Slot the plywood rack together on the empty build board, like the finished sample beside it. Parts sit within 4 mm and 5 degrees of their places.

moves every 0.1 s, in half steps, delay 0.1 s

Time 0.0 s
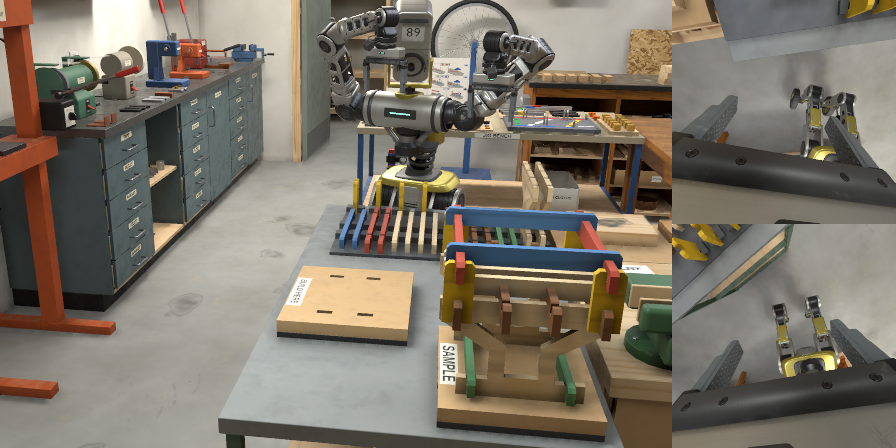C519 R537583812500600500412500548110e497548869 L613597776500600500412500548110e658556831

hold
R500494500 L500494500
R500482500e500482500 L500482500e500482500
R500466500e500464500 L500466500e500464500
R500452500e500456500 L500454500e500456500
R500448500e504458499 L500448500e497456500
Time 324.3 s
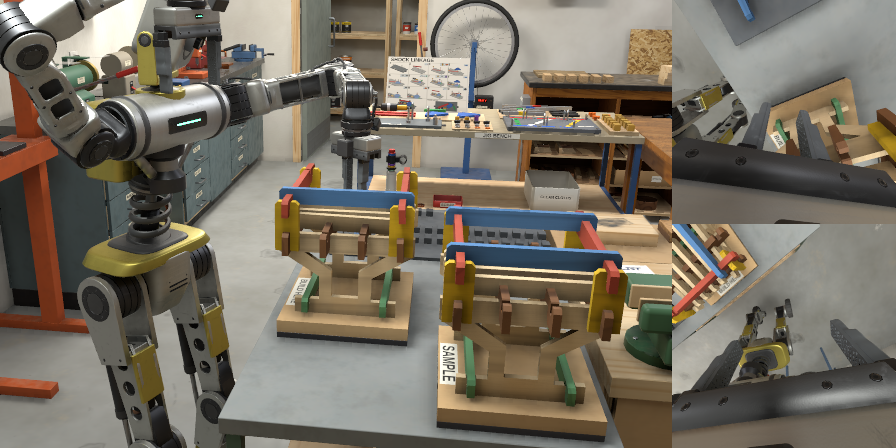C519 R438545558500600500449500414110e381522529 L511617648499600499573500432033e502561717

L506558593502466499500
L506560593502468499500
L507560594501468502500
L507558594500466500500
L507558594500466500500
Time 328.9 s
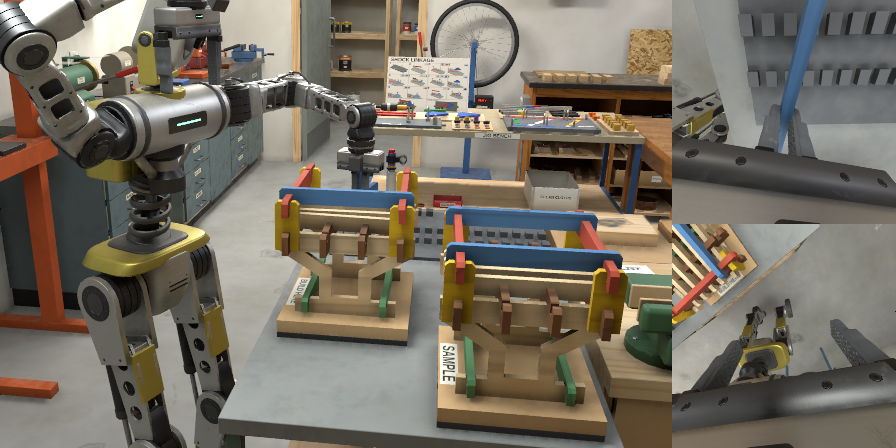C519 R438545558500600500449500414110e381522529 L516633693500600500591500459011e468573749

L497420426500536500500
L498422428500536500500
L498422428501534502500
L497420426498534501500e559466449
L497420426498536501500
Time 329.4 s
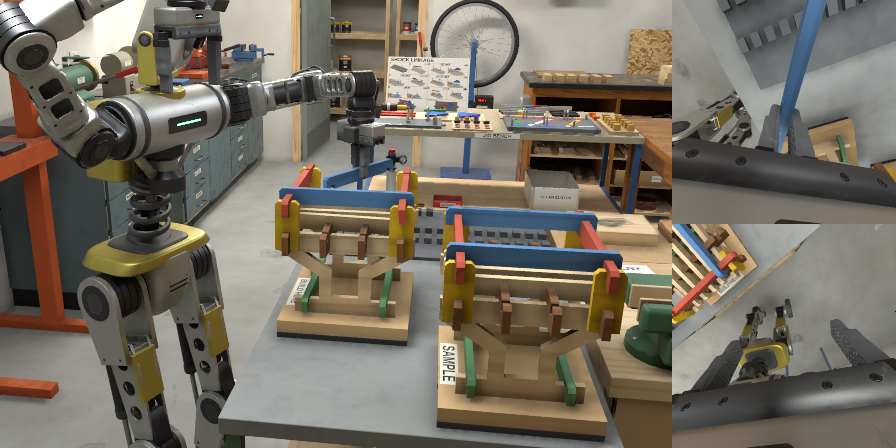C519 R438545558500600500449500414110e381522529 L514611673500600500573500431011e484569739

L495420427500534500500
L495422427500534500500
L497426426500536500500
L496448425500536500500
L496472422500536500500
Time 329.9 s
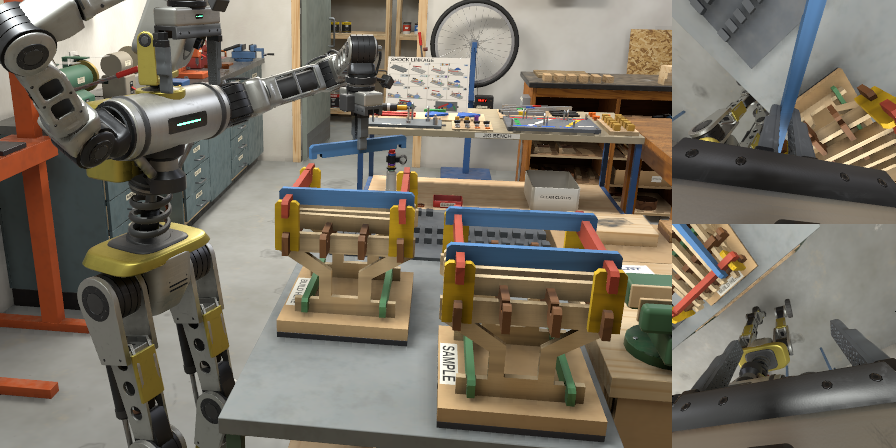C519 R438545558500600500449500414110e381522529 L513590652500600500546500411011e498558722

L496490422500538500500
L496496422497538500500e525482434
L496498422497536500500e521482432
L497498423500536500500e518484429
L497500423500538500500
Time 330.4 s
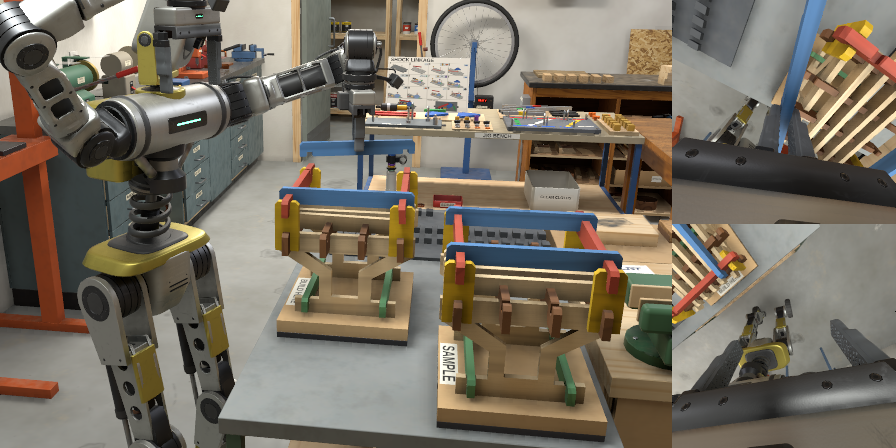C519 R438544558500600500449500414110e381522529 L511588631499600500512500401011e506552702

L497502426499536498500
L497510444499526498500
L498518464500516500500
L500514484500508500500
hold
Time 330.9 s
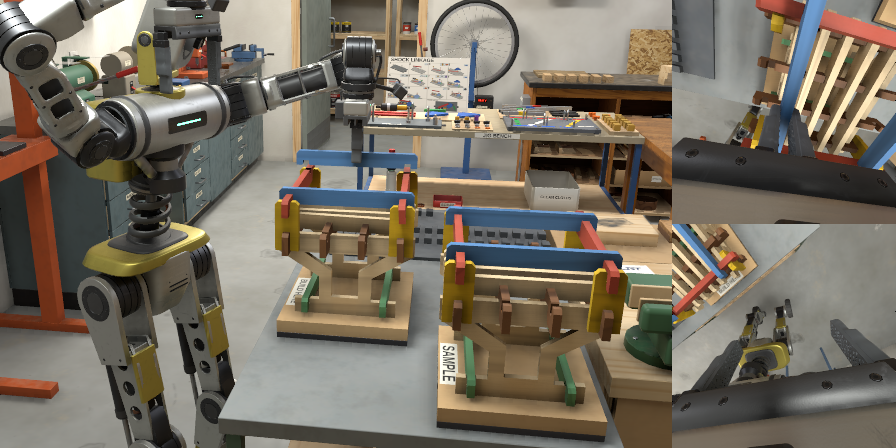C519 R438545558500600500449500414110e381522529 L511590616500600500487500401011e509551686

L500500500
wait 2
L498504501498500501500
L495508504
L497510503500502503500
L498510501501502504500
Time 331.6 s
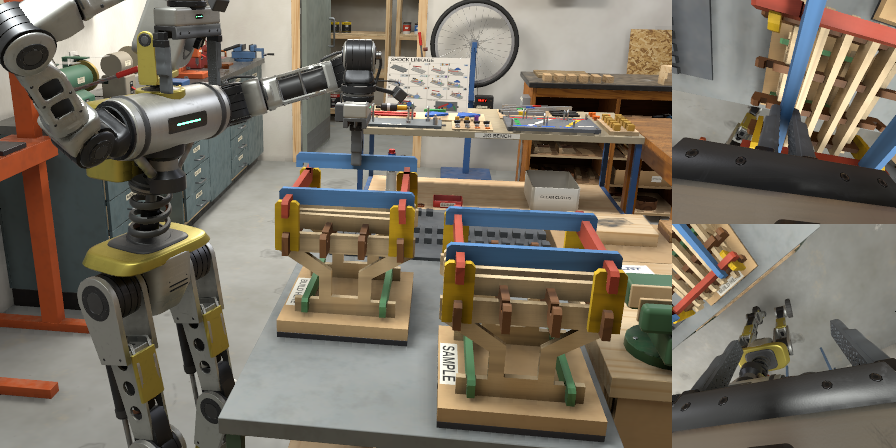C519 R438545558500600500449500414110e381522529 L510591616499600499486499401011e509552687

L500512500501500504500
L500512500
L500512500500500503500
L503512500
L506510500
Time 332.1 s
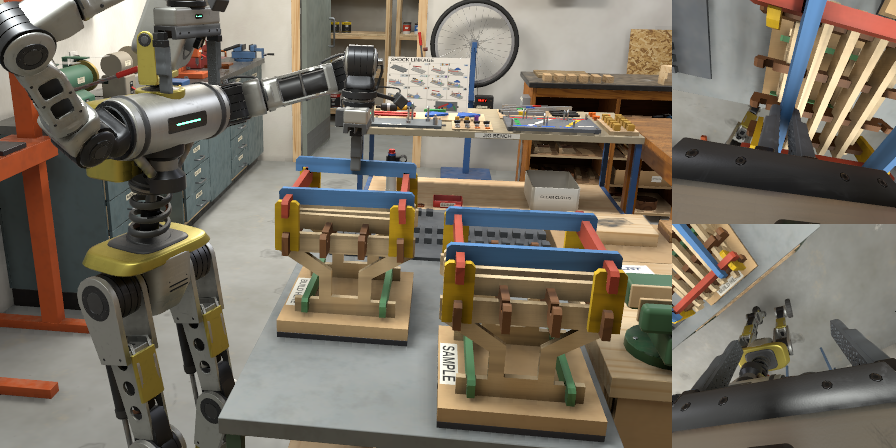C519 R438545558500600500449500414110e381522529 L510594616496600500486499401011e510554687

L507508499502500499500
L504504499500500497500
L503506500499500496500
L501508502
L501512502
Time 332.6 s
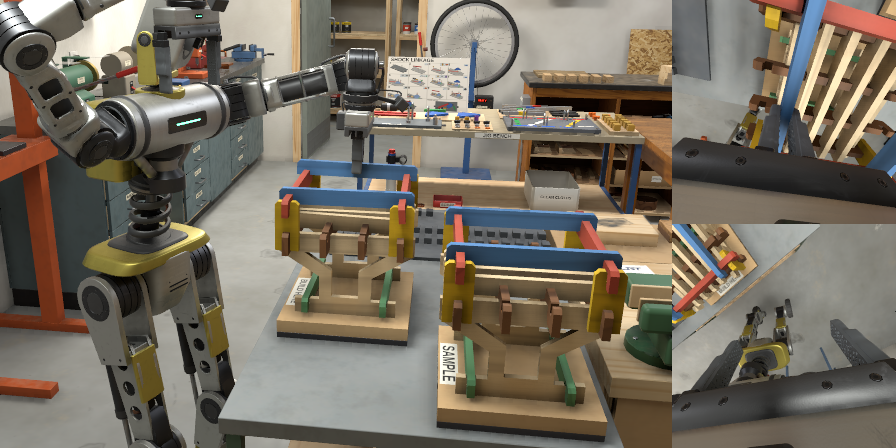C519 R438545558500600500449500414110e381522529 L511595616498600499486499401011e510554687

L500514503500500497500
L500516503
L500514503
hold
hold
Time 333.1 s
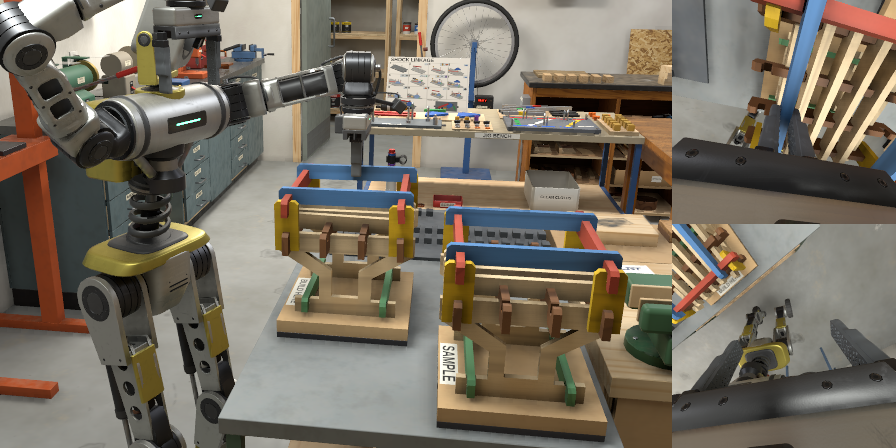C519 R438545558500600500449500414110e381522529 L511597616500600499486499401011e510555688

hold
L500500500500500500500
hold
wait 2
L500500500500500500514
hold
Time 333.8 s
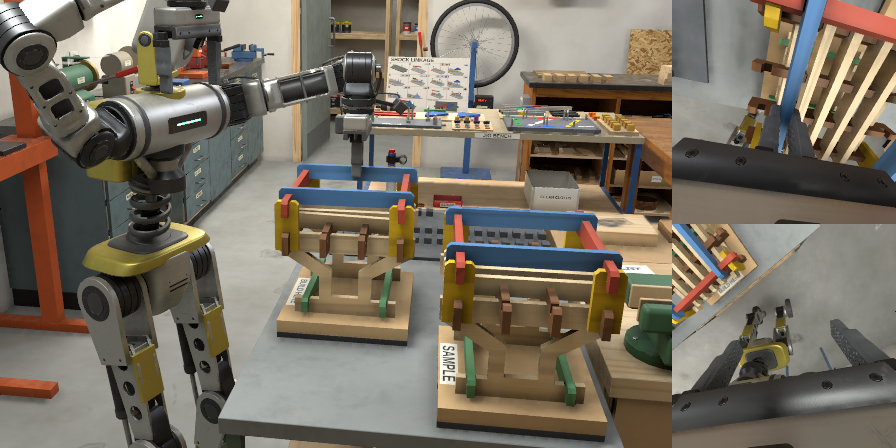C519 R438545558500600500449500414110e381522529 L511597616500600499486499401011e510555688

hold
hold
L500492500
L499470498503500500500
L490458488
L474468464500500500500
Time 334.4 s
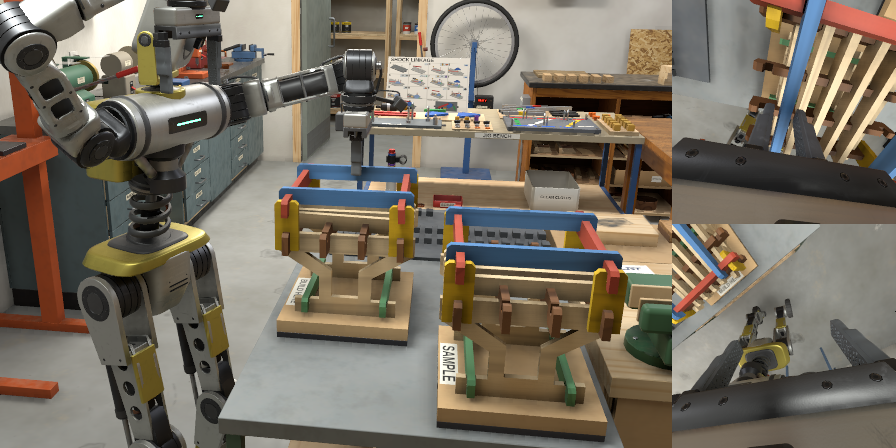C519 R438545558500600500449500414110e381522529 L511594616499600500486499401025e510554687

L460482445
L455492436
L452496433
L452498433e488486434
L454498434e483484435
